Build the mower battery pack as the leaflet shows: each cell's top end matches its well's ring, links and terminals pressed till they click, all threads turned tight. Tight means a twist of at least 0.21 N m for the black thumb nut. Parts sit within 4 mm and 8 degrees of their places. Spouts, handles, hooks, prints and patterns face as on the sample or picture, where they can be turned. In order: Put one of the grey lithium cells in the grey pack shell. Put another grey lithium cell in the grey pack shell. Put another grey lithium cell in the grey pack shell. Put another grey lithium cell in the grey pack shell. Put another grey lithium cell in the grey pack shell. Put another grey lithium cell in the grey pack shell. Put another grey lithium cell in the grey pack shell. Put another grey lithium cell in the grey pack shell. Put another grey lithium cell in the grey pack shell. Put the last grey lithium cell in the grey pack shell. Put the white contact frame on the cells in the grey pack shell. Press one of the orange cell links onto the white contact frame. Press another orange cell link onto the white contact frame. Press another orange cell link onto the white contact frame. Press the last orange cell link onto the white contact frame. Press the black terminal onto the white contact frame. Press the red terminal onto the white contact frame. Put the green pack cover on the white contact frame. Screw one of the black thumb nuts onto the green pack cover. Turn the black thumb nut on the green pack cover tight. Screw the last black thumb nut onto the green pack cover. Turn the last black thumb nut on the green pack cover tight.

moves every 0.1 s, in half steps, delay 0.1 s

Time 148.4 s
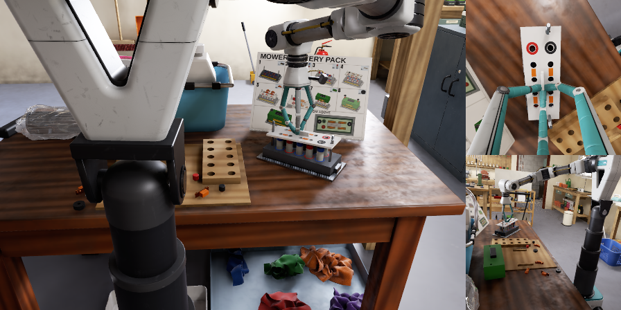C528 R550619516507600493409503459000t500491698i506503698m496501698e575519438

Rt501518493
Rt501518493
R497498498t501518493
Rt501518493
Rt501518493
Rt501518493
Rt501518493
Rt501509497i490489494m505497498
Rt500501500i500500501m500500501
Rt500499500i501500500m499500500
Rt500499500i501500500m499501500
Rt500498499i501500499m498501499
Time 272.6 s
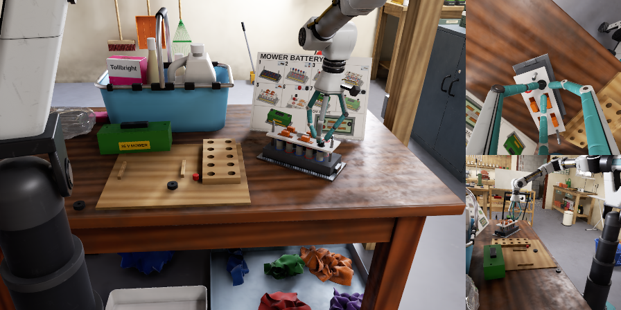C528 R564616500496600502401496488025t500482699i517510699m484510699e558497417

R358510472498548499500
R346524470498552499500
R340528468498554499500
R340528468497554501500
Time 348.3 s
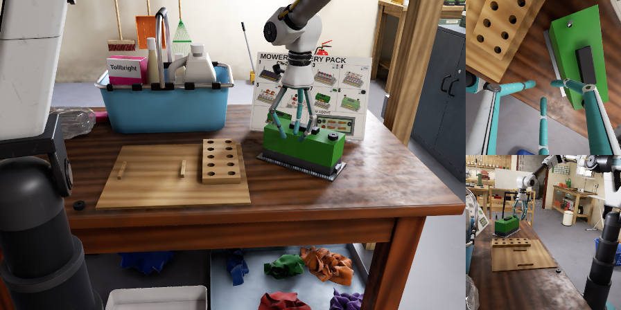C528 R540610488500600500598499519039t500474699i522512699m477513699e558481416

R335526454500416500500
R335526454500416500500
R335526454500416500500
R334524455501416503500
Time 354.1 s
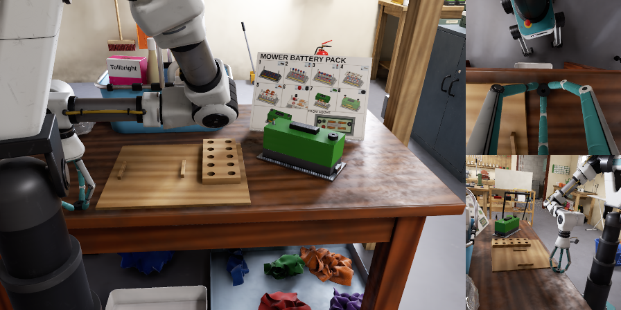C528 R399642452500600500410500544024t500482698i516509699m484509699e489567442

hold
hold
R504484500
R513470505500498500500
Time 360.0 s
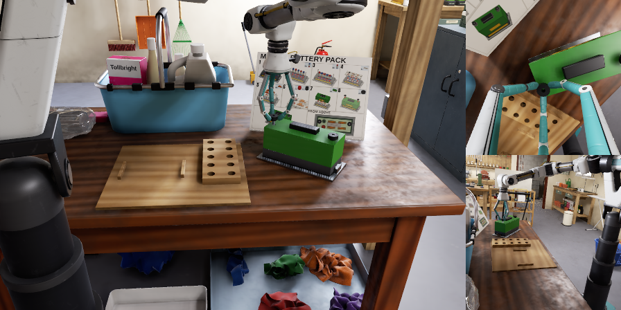C528 R533610524500600500511500401024t500482699i516509699m484509699e547509437

R499510497
R499508497
hold
R498500496
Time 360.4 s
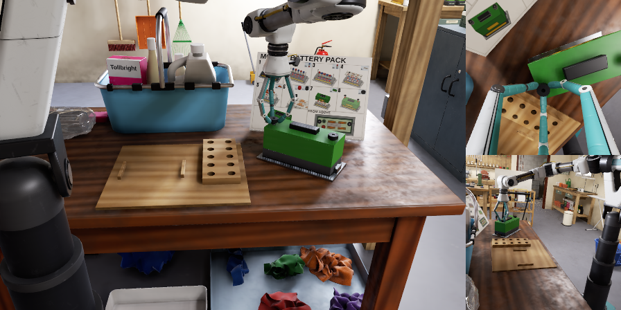C528 R533612524500600500511500401024t500482699i516509699m484509699e546510437

hold
hold
R498498496500524500500
R498498496500552500500
R498498496500592500500
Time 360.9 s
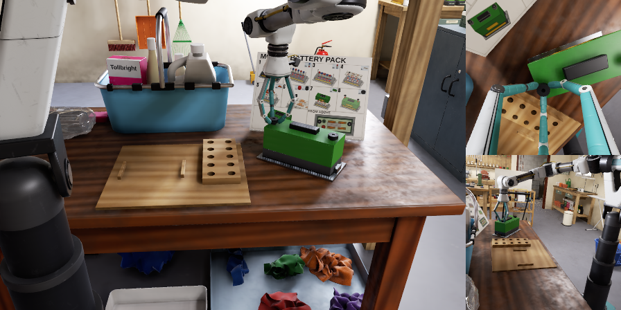C528 R533612524500600500509500400024t500482699i516508699m485510699e546510437

R498498496500624500500i482492494m516489494
R498498496500644500500
R498498496500654500500
R497498498500656500500e495502509
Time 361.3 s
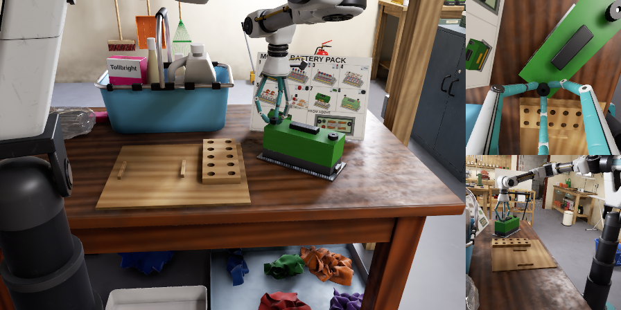C528 R533612524500600500461500408024t500481699i517508699m485510699e547511437

R497498498500658500500
R497498498498658499500
R498498496500658500500
R498498496500658500500i482493494m515490494
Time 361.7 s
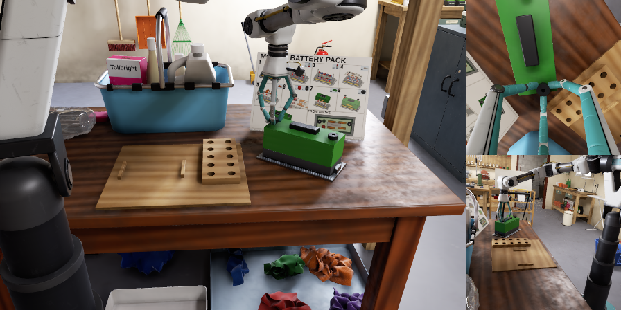C528 R533612524500600500402500480024t500481699i517508699m485509699e546511437

R497498498500658500500
R497498498499658502500
R497498498499658502500
R497498498500658500500e496502507
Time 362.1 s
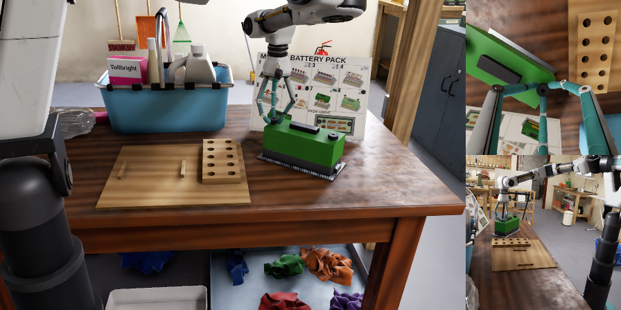C528 R533613524500600500422500563024t500481699i516509699m484509699e546511436

R497498498498658499500
R497498498498656499500
R498498499500656500500i484492494m518491493
R498498499500658500500
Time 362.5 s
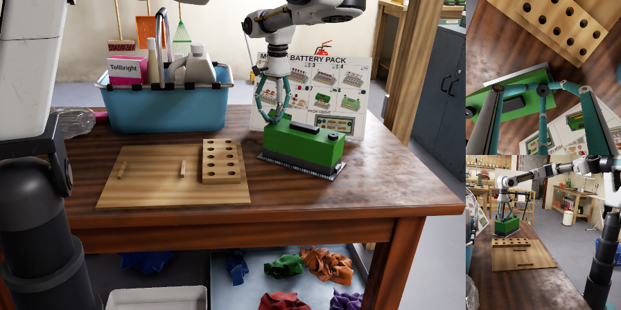C528 R533613524500600500498500600024t500481699i515509699m483508699e546511437

R499498497500658500500
R498498499500658500500
R498498496500658500500e497502505
R498498496500658500500i485491494
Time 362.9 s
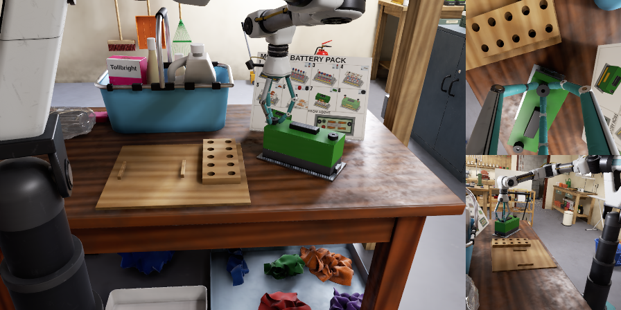C528 R533613524499600500575501566024t500482699i515509699m483509699e546512437

R498498496500658500500
R499498497498658499500
R499498497498652499500
R498498499498624499500
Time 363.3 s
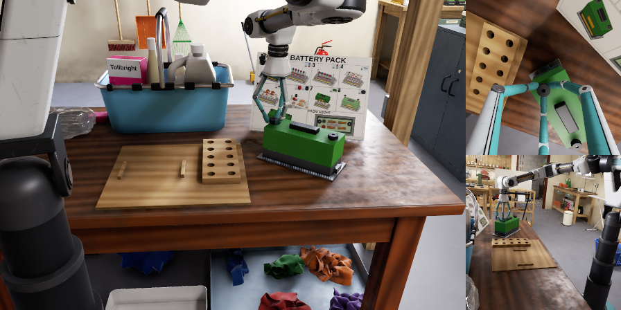C528 R533613524499600500599501485024t500482699i516509699m484510699e546512436

R499498497500590500500
R498498496500562500500i483491494m516489494
R498496496500544500500
R498498496500528500500
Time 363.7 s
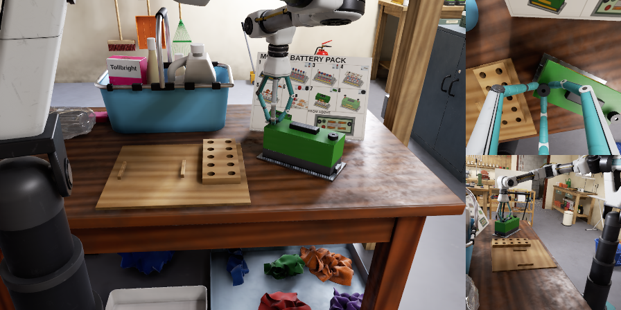C528 R533613524499600500574500432024t500482699i516509699m484510699e546513436

hold
hold
R498498496500502500500
hold
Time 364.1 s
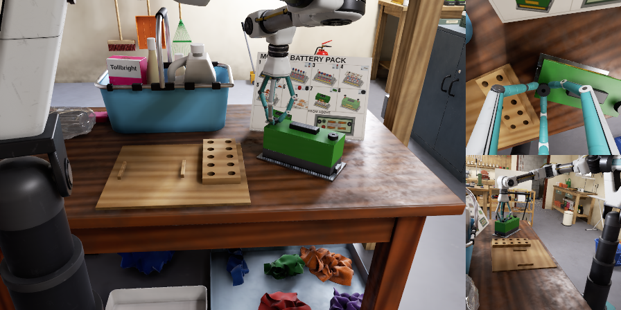C528 R533613524499600500565500424024t500482699i516509699m484510699e546513436

hold
R498498499500496500500t500506498i491496497m508494497
R498498499500490500500t500501500i499500500m500500501
R498496496500470500500t500499500i501500500m499501500
R498496496500444500500t500498500i501500500m499501500
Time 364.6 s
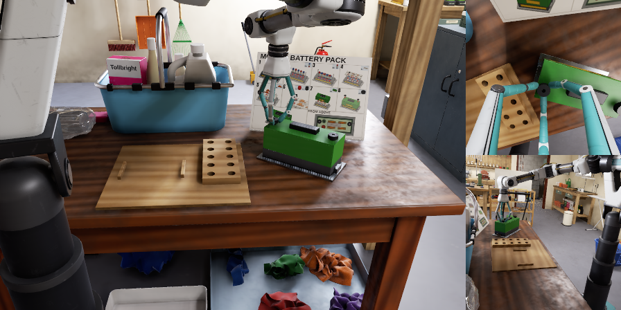C528 R533613524499600500567500426026t500481699i517510699m483511699e546513436

R498498496501408498500t500497500i502500500m499501499e497496505
R499496497503376499500i502500500m498501500
R498494499502356501500
R499494497502348501500t500499500i501501500
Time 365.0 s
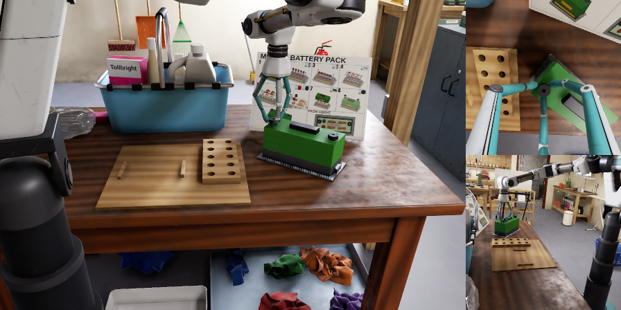C528 R533613524500600500595500468031t500478699i520510699m482512699e546512436

R499496497502344501500t500498500i501501500m499500500
R499496497502342501500i501501500m498500500
R499496497500342500500
R498496496500342500500i500501500
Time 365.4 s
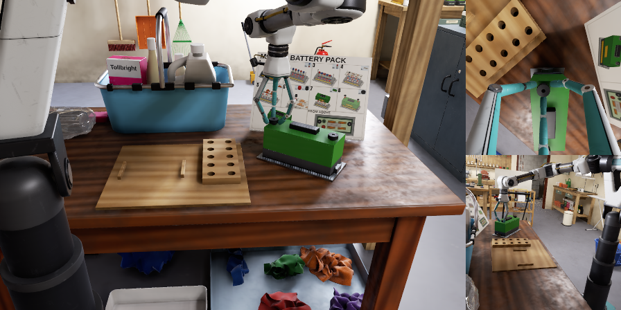C528 R533612524499600500586501551034t500476699i521511699m480512699e546512436

R497496498500342500500e495498504
R498496496502342501500
R499496497502344501500
R499496497502344501500
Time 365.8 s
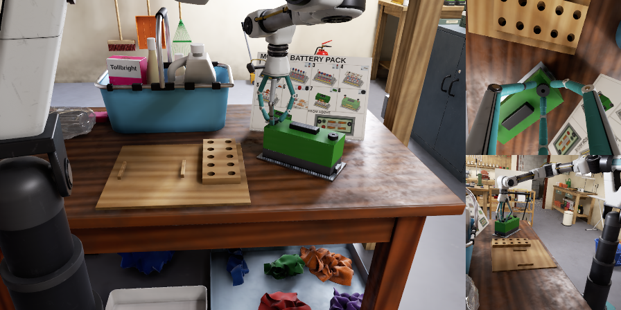C528 R533612524499600500516500599035t500476699i521512699m479512699e546511437

R497496498502344501500
R497496498502342501500
R498496496503342499500
R498496496501342498500e496498507
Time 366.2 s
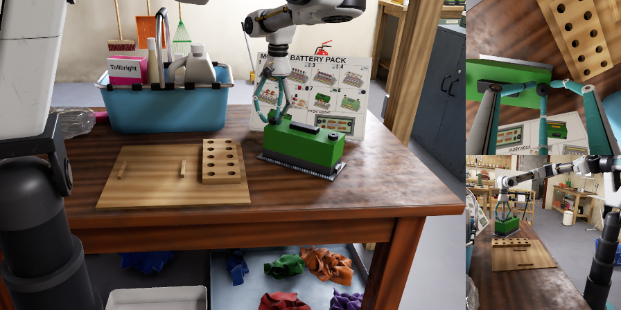C528 R532612524499600500435499576035t500476699i521512699m479512699e546511436

R499498497501342498500
R498496499500342500500
R499498497500342500500
R498496496502342501500
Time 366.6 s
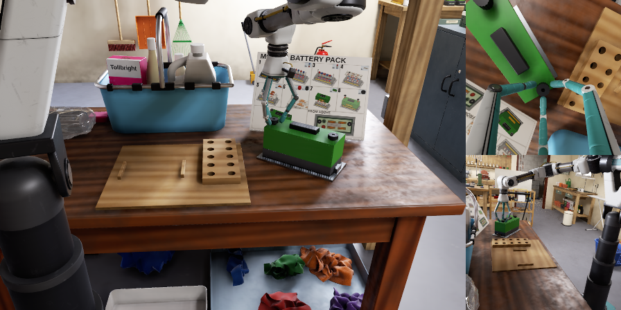C528 R533612524500600500400500499035t500476699i521512699m479512699e546511437

R498496496502342501500
R498496496502344501500
R499496497502344501500
R499498497502348501500e496498507
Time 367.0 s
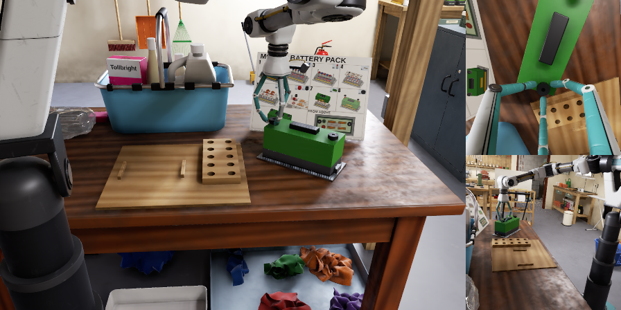C528 R532612524499600500437499423035t500476699i521512699m479512699e546511437

R499498497502370501500
R499496497501398498500
R498496496501426498500
R498496496501448498500
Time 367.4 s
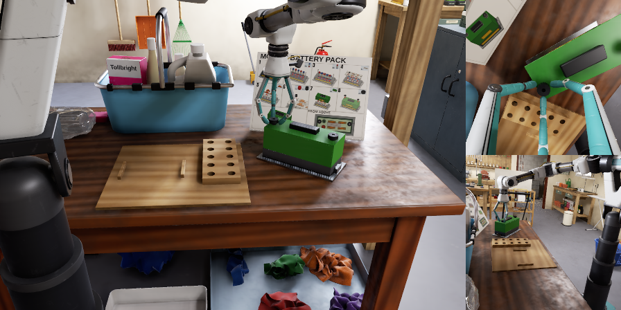C528 R533612524499600500501500400035t500476699i521512699m479512699e546510437

R498496496500468500500
hold
hold
hold
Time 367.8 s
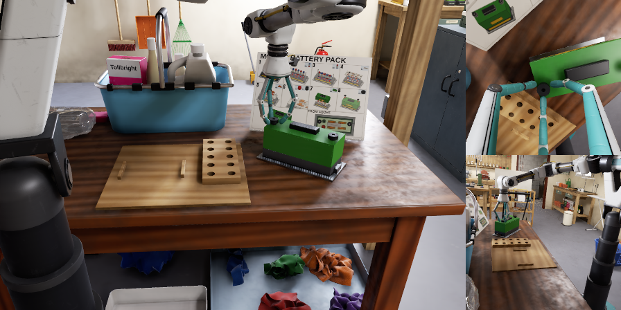C528 R533612524500600500519500402035t500476699i521512699m479512699e546510437

hold
R498496499500504500500t500501500i498499500m502499500
R498496499500510500500t500503500i496497500m504498500
R498496499500532500500
R498498496500556500500t500503500i496498500m503498500
